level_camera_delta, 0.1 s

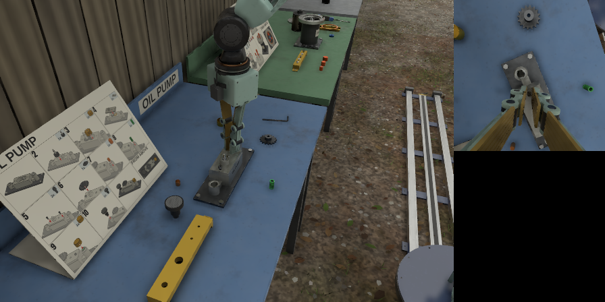R 11 621 861, 0 100 0, 62 0 -79, 12. Camera 700, 0 60 80, 100 1 0

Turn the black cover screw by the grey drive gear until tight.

R500497500
